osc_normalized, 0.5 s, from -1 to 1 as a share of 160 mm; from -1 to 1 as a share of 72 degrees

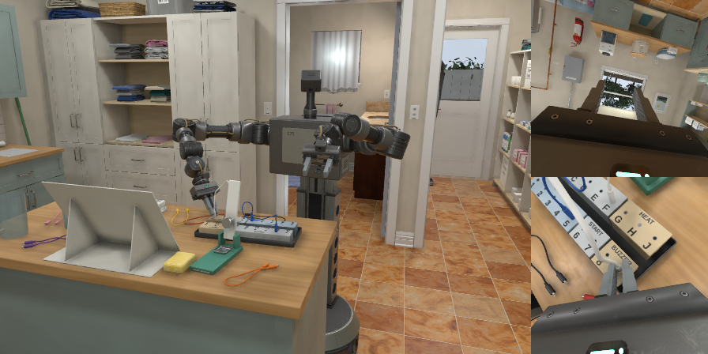R 585 -210 65, 23 57 -79, 93 -37 0, 11. L 812 293 334, 93 13 -34, -14 99 0, 50. Base. Camera 1962 683 631, -87 -42 -25, -43 90 0

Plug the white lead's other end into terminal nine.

[0.000, 0.000, 0.047, 0.000, 0.000, 0.000, 1.00, 0.000, 0.000, 0.000, 0.000, 0.000, 0.000, 0.10, 0.000, 0.000, 0.000]
